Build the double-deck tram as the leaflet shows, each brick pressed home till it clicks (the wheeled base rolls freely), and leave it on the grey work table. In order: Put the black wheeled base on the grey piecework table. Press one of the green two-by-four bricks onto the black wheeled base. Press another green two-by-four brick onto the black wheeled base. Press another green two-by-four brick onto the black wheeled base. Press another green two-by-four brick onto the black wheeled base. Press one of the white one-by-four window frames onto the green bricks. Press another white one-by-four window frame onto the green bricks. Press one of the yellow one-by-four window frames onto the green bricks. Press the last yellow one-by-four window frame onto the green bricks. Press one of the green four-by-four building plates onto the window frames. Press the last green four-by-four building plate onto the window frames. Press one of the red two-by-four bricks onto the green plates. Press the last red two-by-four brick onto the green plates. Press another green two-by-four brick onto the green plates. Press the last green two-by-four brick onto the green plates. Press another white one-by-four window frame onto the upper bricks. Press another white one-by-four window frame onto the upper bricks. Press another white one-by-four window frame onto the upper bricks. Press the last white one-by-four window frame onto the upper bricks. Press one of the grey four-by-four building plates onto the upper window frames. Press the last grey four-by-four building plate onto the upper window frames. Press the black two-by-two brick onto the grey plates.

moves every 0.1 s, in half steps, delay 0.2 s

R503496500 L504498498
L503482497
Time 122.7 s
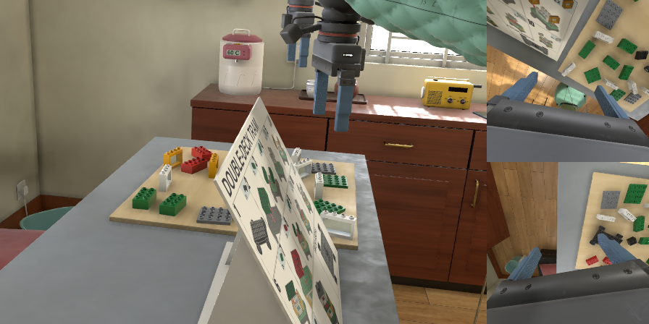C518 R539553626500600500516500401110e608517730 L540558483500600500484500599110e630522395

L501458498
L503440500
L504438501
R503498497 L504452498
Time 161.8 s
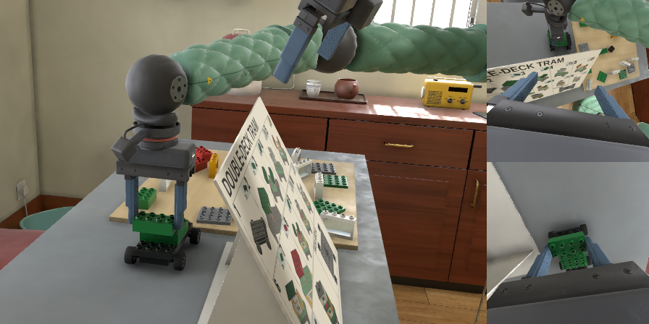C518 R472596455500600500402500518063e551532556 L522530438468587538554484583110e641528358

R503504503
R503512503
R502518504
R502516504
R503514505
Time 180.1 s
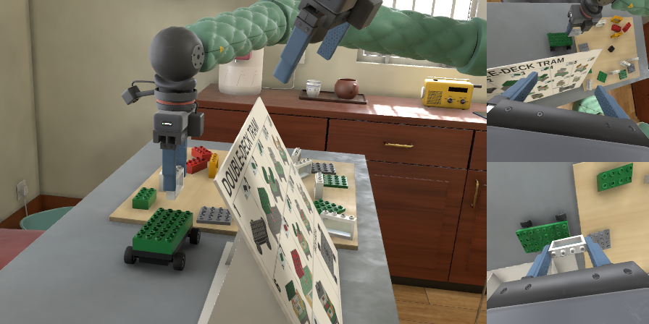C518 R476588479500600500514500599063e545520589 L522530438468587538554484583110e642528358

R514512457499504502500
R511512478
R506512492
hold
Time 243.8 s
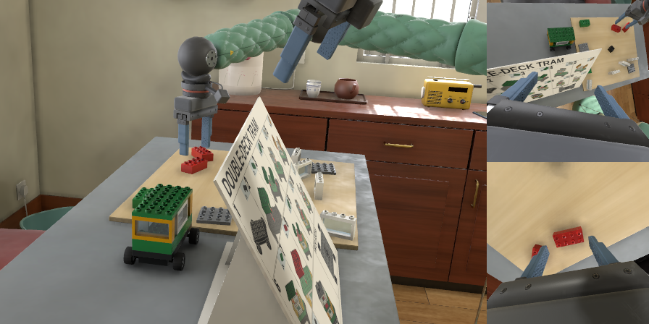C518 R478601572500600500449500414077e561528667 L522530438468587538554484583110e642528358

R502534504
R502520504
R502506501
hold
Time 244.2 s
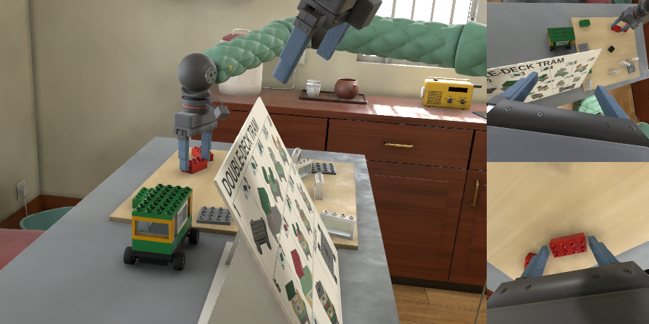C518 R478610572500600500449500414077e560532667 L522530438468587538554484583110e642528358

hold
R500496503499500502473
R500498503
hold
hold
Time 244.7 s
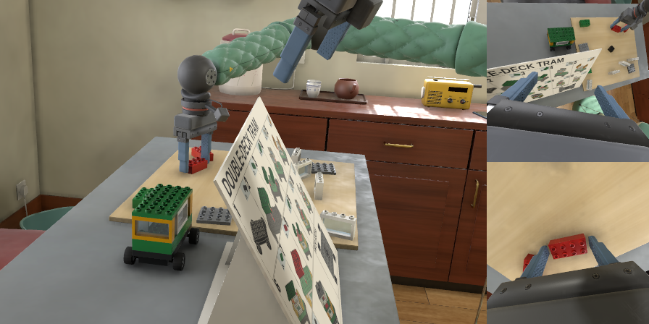C518 R478610572500600500449500414077e560532667 L522530438468587538554484583110e642528358

hold
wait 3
R503482503
R503466500
R503454490
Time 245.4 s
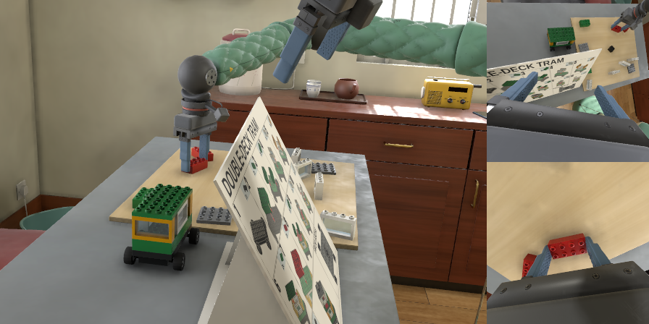C518 R478610572500600500449500414063e560532667 L522530438468587538554484583110e642528358

R503452477
R502450453501496498500e477478450
R502448429500492500500
R502454403500490500500
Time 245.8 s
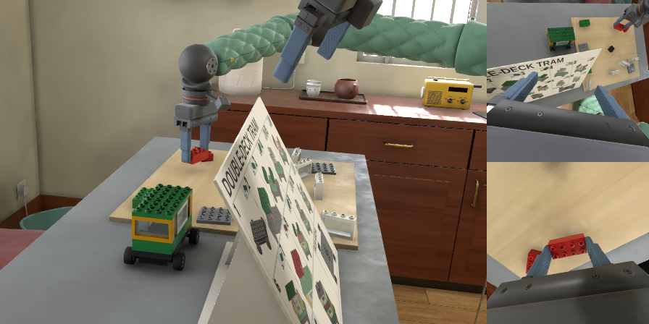C518 R478603569500600500449500414063e560529666 L522530438468587538554484583110e642528358

R502464390500490500500
R502470378500488500500
R503476376500486500500
R505478374499484502500e464498377
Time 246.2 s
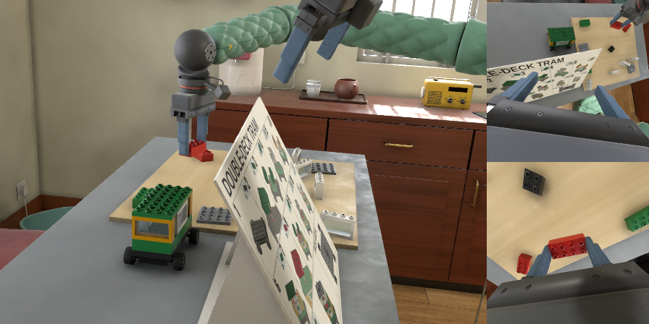C518 R478594550500600500455500411063e554525652 L522530438468587538554484583110e642528358

R504476372499486502500
R503476373499486502500
R504478372499486502500
R503478373499486502500
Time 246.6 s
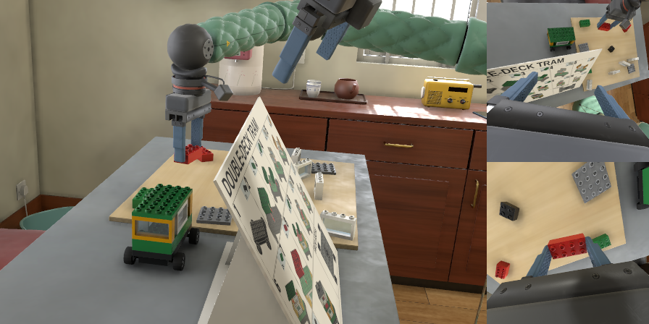C518 R477590524500600500464500407063e547522630 L522530438468587538554484583110e642528358

R503478370500484500500
R503478373500486500500
R503480376499488502500
R504486392499490502500e512510365
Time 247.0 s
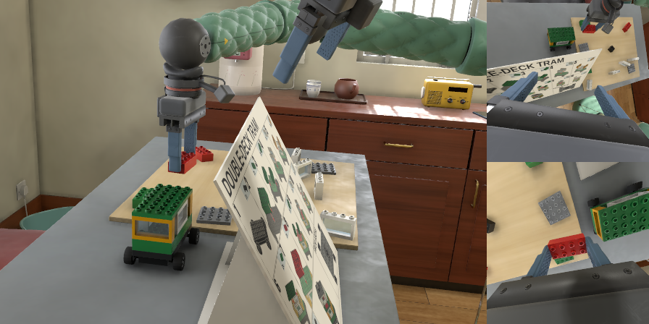C518 R477586497500600500475500403063e544522605 L522530438468587538554484583110e642528358

R504496410499492502500
R502500434499494502500
R503506456
R502508478
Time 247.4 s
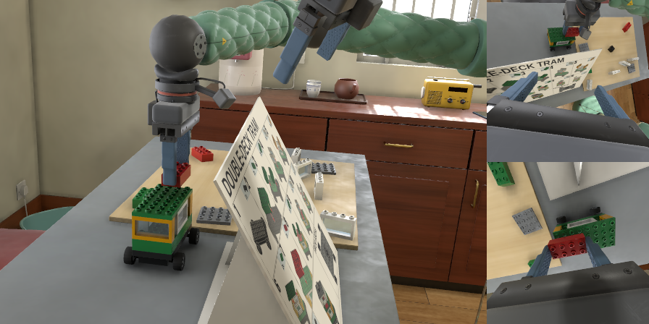C518 R477583473500600500482500402063e545522582 L522530438468587538554484583110e642528358

R502510491
hold
hold
hold
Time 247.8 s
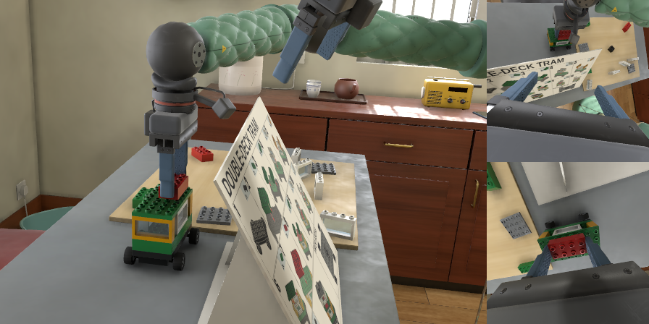C518 R477586466500600500483500401063e546524574 L522530438468587538554484583110e641528358

hold
hold
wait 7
R502502504
R502506504
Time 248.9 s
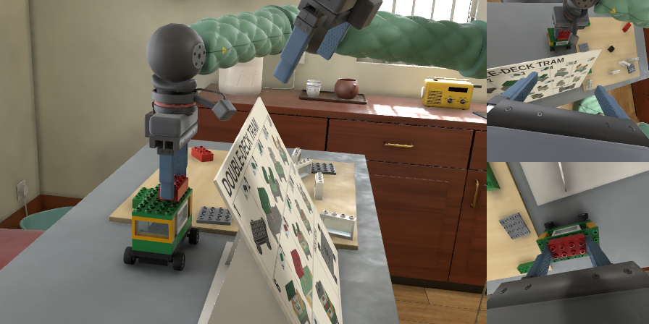C518 R477586466500600500483500401063e546524574 L522530438468587538554484583110e642528358

R503508503
R503504503
R503502503
R503504503
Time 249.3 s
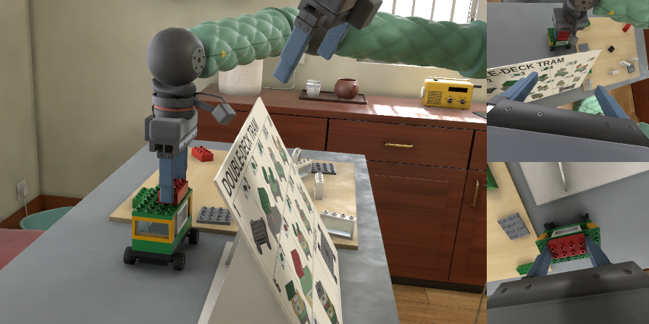C518 R477588466500600500483500401063e546525574 L522530438468587538554484583110e642528358

R503510503
R503518503
R503524503
R503528503
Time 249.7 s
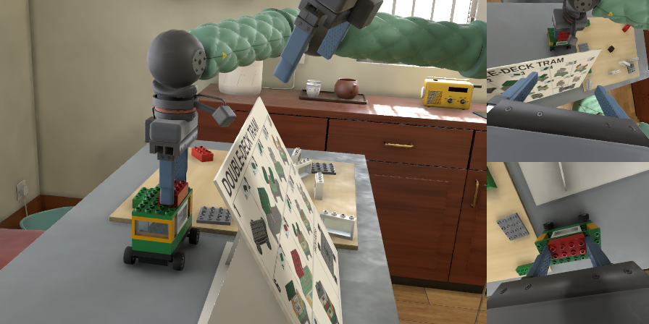C518 R477588466499600500483500401063e546526574 L522530438468587538554484583110e642528358

R503528503
R503522503
R503510503
R503500503
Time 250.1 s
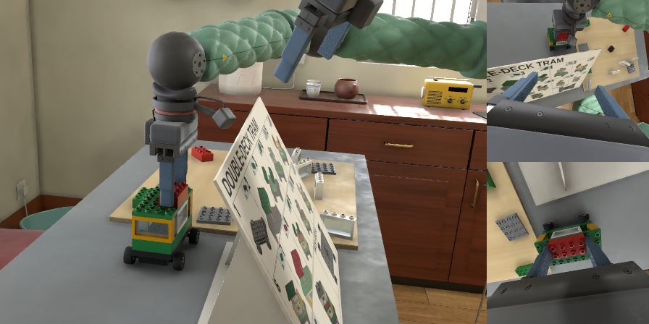C518 R477589466499600500483500401063e546526574 L522530438468587538554484583110e641528358

R503496503
R503496505
hold
hold
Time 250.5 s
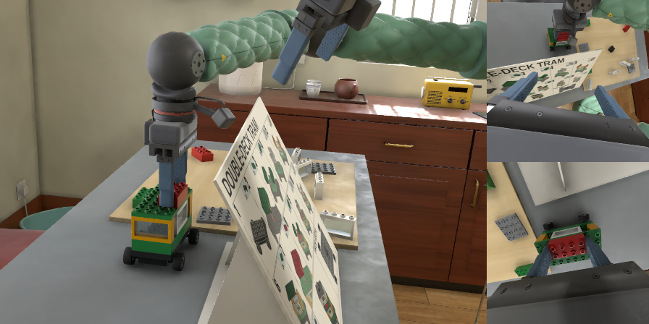C518 R477589466500600500483500401063e546526574 L522530438468587538554484583110e641528358

hold
hold
R503496503500498500511
hold
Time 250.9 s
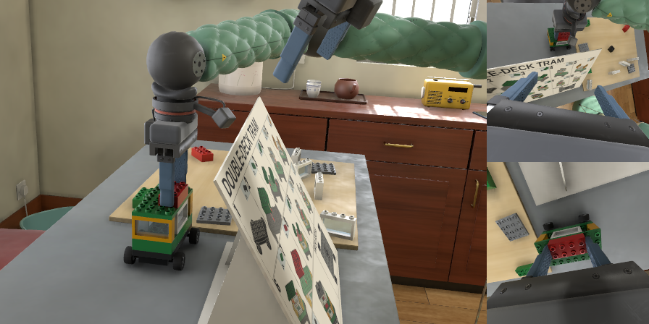C518 R477589466500600500483500401063e546526574 L522530438468587538554484583110e641528358

hold
hold
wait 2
R502474501500500500503
R502452507500502500500
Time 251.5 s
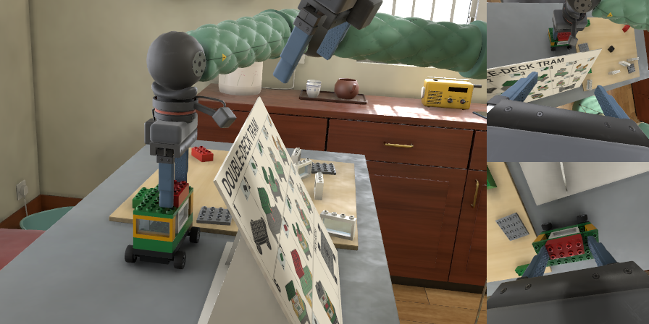C518 R477589466500600500484500401074e546526574 L522530438468587538554484583110e642528358

R499450530500506500500
R493466562500512500500
R488484591500530500500
R487498604500548500500
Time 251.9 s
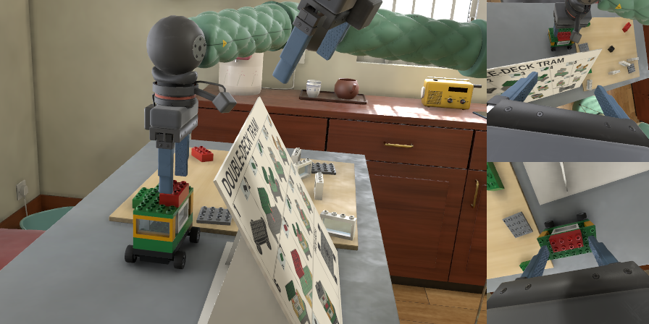C518 R477582468500600500482500402077e546522576 L522530438468587538554484583110e641528358

R486506608500560500500
R488508606500562500500e494506570
R489508602498562499500e498502568
R491508599498560499500e499506564
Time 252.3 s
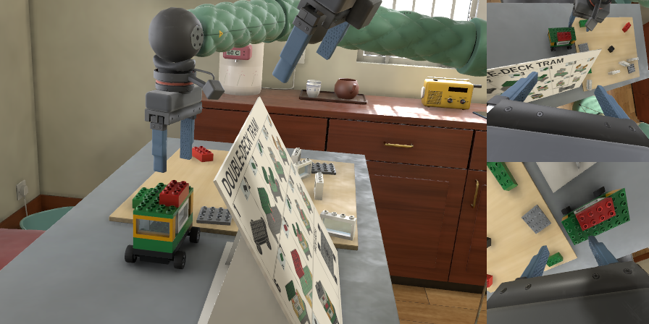C518 R474581488500600500454500411077e544521595 L522530438468587538554484583110e641528358

R492510605500562500500
R494510601500562500500
R496508603500562500500
R499508602500560500500
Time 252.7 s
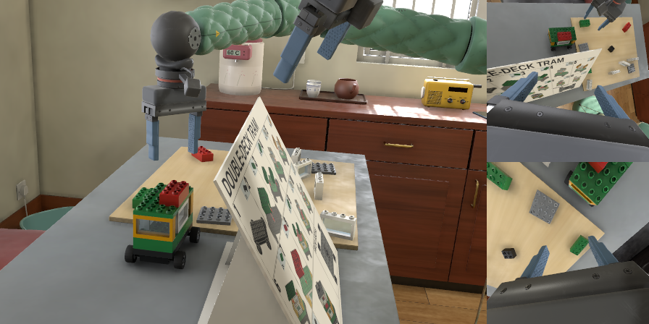C518 R472584509500600500420500440077e545519614 L522530438468587538554484583110e642528358

R500508601500560500500
R503508603501562498500
R506508603501562498500e516504562
R507508602500560500500e517502561
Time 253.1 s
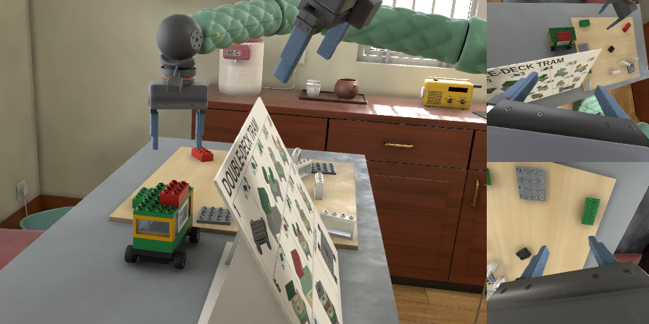C518 R472586530499600500402499480077e548519632 L522530438468587538554484583110e642528358

R509508606500562500500
R511510603500562500500
R516510601500562500500
R517510602500560500500
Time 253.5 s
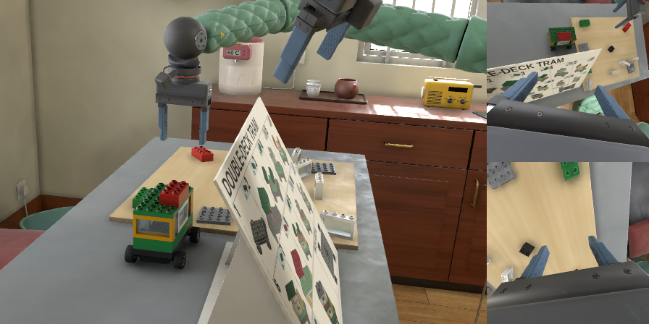C518 R473589551500600500403500525077e554518650 L522530438468587538554484583110e642528358

R518508601500560500500e530508564
R517508602500560500500e531504559
R519510606500558500500e535510562
R519518606498552499500e536514560
